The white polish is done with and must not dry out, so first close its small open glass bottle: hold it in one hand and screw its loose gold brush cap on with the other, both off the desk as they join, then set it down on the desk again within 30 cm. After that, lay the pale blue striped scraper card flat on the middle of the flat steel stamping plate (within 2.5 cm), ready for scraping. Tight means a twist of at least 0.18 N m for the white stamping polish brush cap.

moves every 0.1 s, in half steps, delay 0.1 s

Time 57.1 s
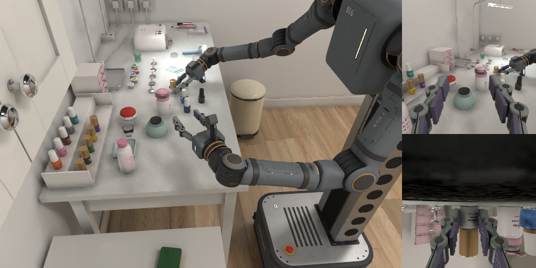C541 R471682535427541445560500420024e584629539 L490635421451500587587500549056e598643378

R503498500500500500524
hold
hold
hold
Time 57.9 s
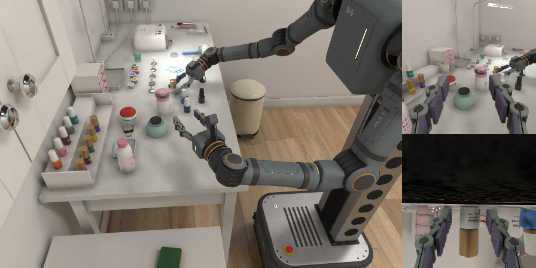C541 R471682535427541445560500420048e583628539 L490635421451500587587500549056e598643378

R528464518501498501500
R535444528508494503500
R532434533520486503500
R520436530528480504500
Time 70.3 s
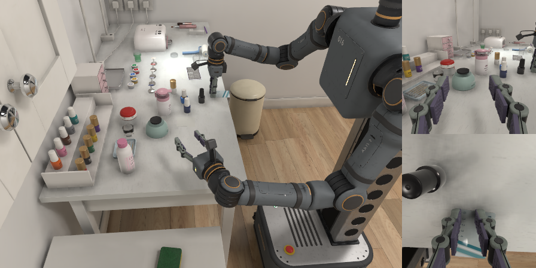C541 R515682527497600501485499599022e593648544 L490656421451499587587500549056e598663378

L501498499
hold
hold
hold
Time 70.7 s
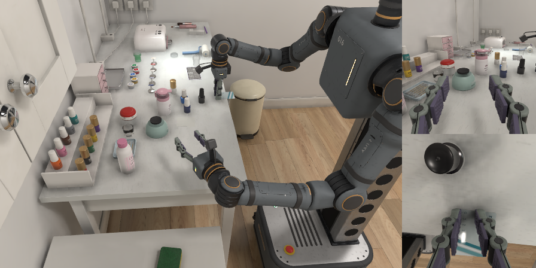C541 R518682525499600501481499598022e593649543 L490656421451499587587500549056e598663378

R501490499
R506482500499500499540
R520480506499504501540
R538482511499508501540
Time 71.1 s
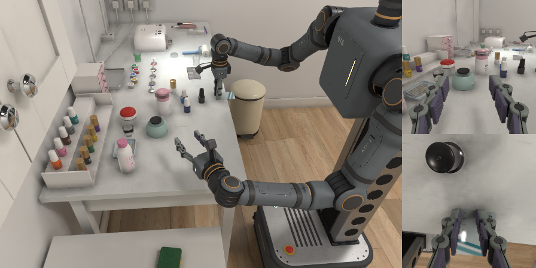C541 R518681525500600501480500598026e594648545 L490656421451500587587500549056e598663378

R553488516499512501536
R562492519499512499500
R562494519499512499500
R556494516497510497500
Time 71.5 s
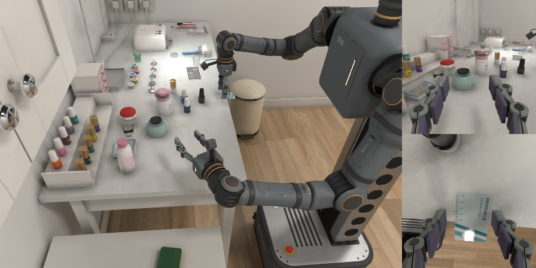C541 R526679528499600500486499599066e601634559 L490656421451499587587500549056e598663378

R541494508497508497500
hold
hold
hold
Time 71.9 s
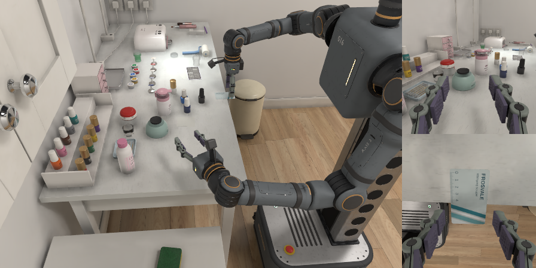C541 R532679529500600500491500600066e603617568 L490656421451500587587500549056e598663378

R504498499
hold
R504502499
R506510500501500501500
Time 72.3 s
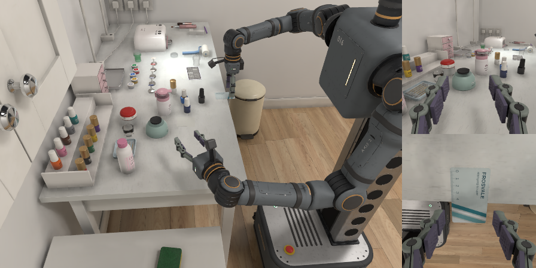C541 R532679529501600499491501600066e603617568 L490656421451500587587500549056e598663378

R506516500
R506518500
R503518500
R503516500
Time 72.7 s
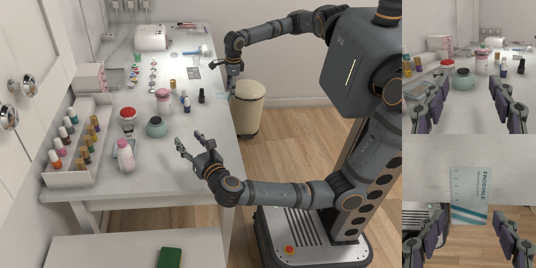C541 R532682529500600500491500600066e604621567 L490656421451500587587500549056e598663378

R503512500
hold
R503502500
hold
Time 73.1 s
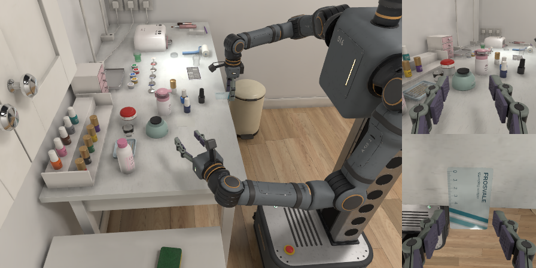C541 R532684529500600500491500600066e605623565 L490656421451500587587500549056e598663378

hold
hold
R501498499501500501484
hold
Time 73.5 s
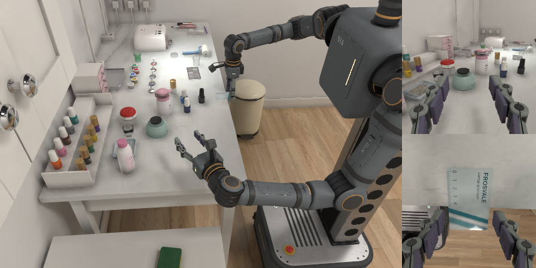C541 R532684530500600500491500600066e605624565 L490656421451500587587500549056e598663378

hold
hold
hold
hold
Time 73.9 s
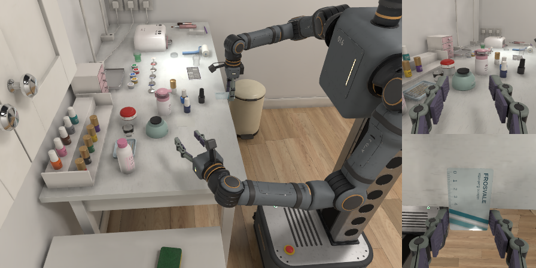C541 R532684529500600500491500600053e605624565 L490656421451500587587500549056e598663378

hold
R503498500500500500496
hold
hold
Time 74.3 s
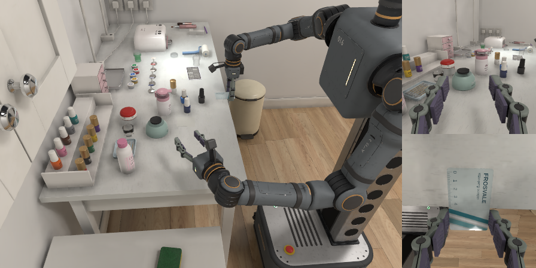C541 R532684529500600500491500600053e605624565 L490656421451500587587500549056e598663378

hold
hold
R506498500
hold
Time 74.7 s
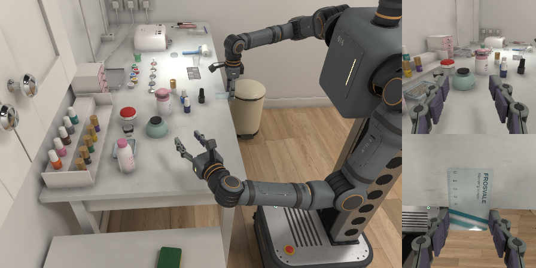C541 R532684529500600500491500600053e605624565 L490656421451500587587500549056e598663378

hold
R503500500
hold
hold
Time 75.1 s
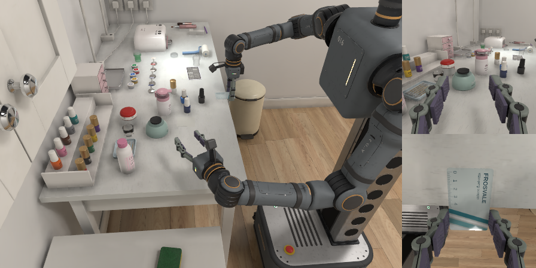C541 R532684530500600500491500600053e605623566 L490656421451500587587500549056e598663378

hold
R493480504500506500500
R483462511500512500500
R460452522500526500500
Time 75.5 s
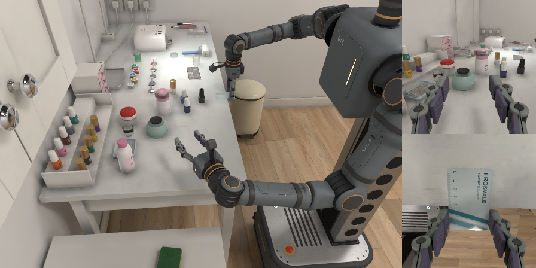C541 R532683530500600500492500600053e604622566 L490656421451500587587500549056e598663378

R443454532500536500500
R437462538500544500500
R438470542501548501500
R446480542501548501500
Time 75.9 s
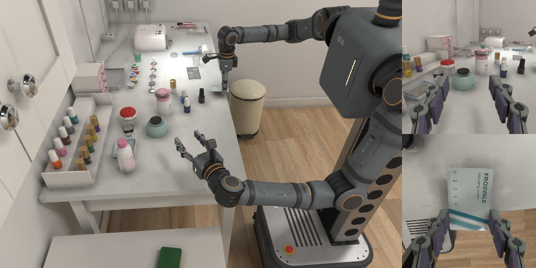C541 R523676535500600499511501599053e598630561 L490656421451500587587500549056e598663378

R454486544501550501500
R458490546501550501500
R461492546501550501500
R462494544501548501500
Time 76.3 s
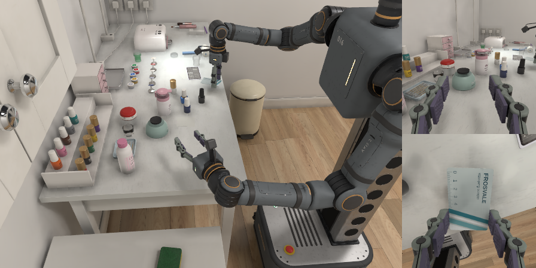C541 R515674542500600499538500592053e592634557 L490656421451500587587500549056e598663378

R463496546501548501500
R465496544501548501500
R463496546501550501500
R465496544501548501500
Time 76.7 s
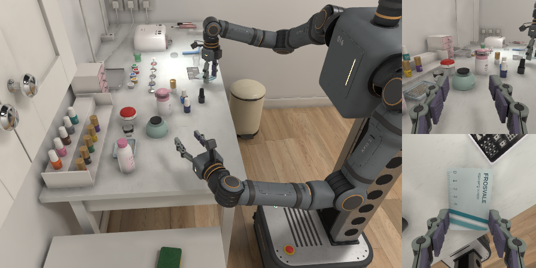C541 R508674550500600499561500579053e587635554 L490656421451500587587500549056e598663378

R465494544501548501500
R465494544501548501500
R463494546501550501500
R463496546501550501500
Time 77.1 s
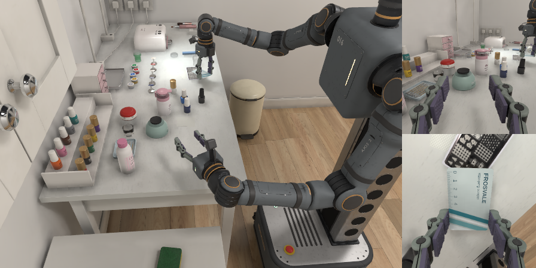C541 R502674557500600499580500560053e581635551 L490656421451500587587500549056e598663378

R463500546501550501500
R463504548501548501500
R465510547501548501500
R468514547501546501500
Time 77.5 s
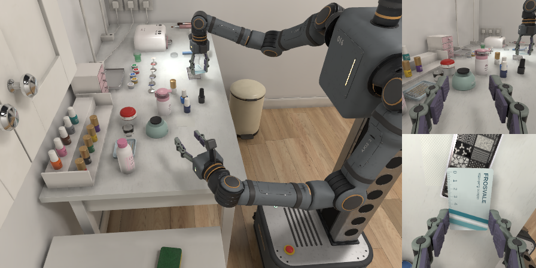C541 R496674565500600499594500535053e573634547 L490656421451500587587500549056e598663378

R471518542503540500500
R481512529503528500500
hold
R498500504
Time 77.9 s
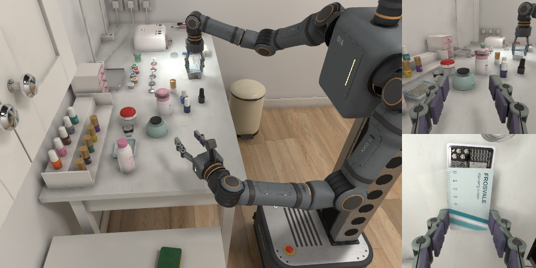C541 R491677571500600500599500515053e567631545 L490656421451500587587500549056e598663378

hold
hold
hold
R503510497
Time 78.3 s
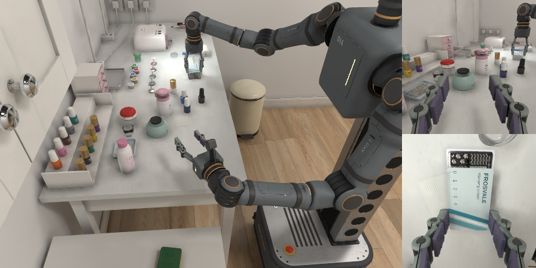C541 R491677572500600500599500514053e567631545 L490656421451500587587500549056e598663378

R503524497499500501500
R503530497
R503526497
R501514499
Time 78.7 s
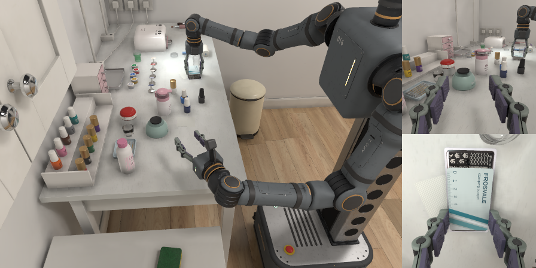C541 R491681572500600500599500514053e568632544 L490656421451500587587500549056e598663378

hold
hold
hold
R503498500500500500510
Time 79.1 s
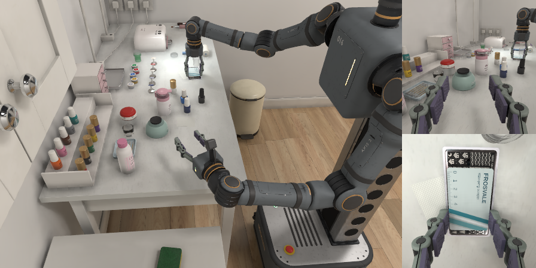C541 R491682572499600500599501514053e568633544 L490656421451500587587500549056e598663378

R503498500500500500508
hold
R503498497
hold
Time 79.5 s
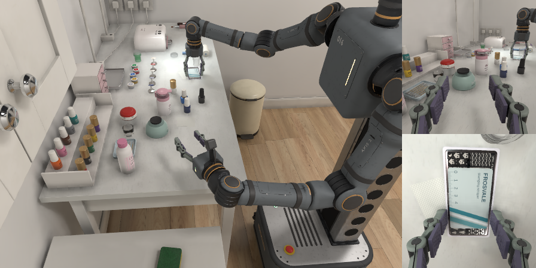C541 R491682572499600500599501514061e568633544 L490656421451500587587500549056e598663378

hold
R501482499
R501456499
R506426497503500500539
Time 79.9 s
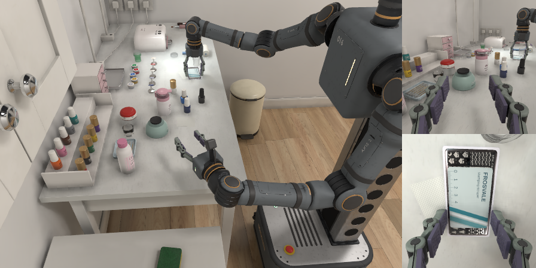C541 R491682572499600500599501514061e568632544 L490656421451500587587500549056e598663378

R510404493504500504500
R522396488508500512500
R536396480515500524500
R549408473520500530500
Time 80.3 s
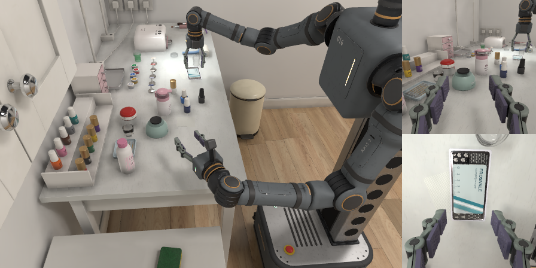C541 R493667571496600503599504514071e574630550 L490656421451500587587500549056e598663378

R552422470519500532500
R542446469514498523500
R526470475
hold
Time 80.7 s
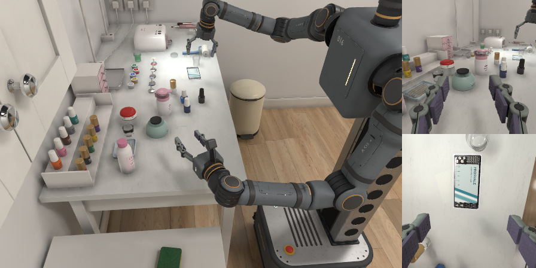C541 R500655567479597514597518515100e590620564 L490655421451499587587500549056e598663378

hold
R503498497
hold
hold
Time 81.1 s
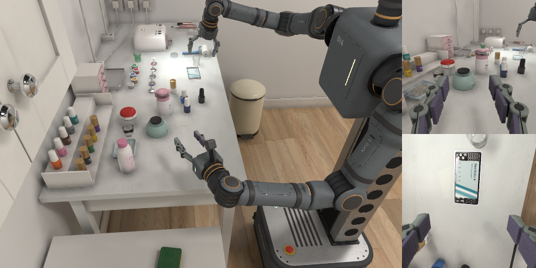C541 R500655566479597514597519515100e591619565 L489656421451500587587500549056e598663378

hold
hold
hold
hold
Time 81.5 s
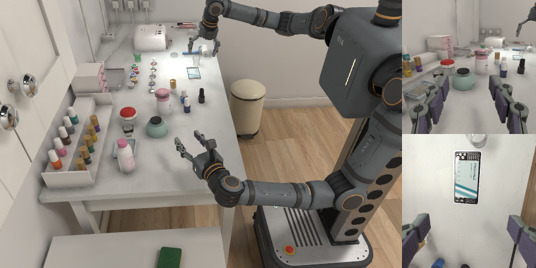C541 R500655566479597514597519515100e591619565 L490656421451500587587500549056e598663378

hold
hold
hold
hold
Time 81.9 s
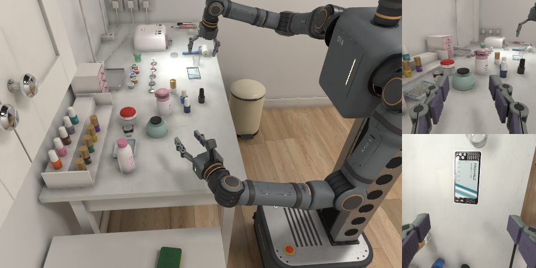C541 R500655566479597514597519515100e591619565 L490656421451500587587500549056e598663378

hold
hold
hold
hold
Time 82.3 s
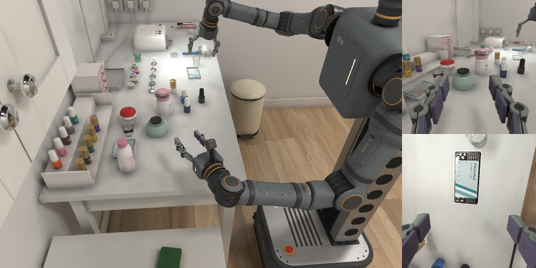C541 R500655566479597514597519515100e591619565 L490656421451500587587500549056e598663378

hold
hold
hold
hold
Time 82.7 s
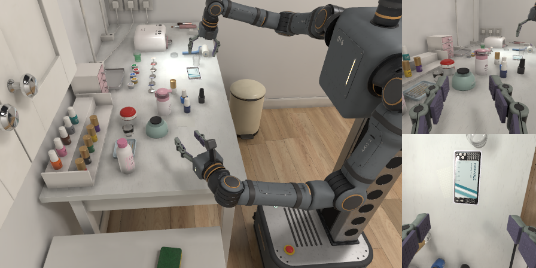C541 R500655566479597514597519515100e591619565 L490656421451500587587500549056e598663378

done
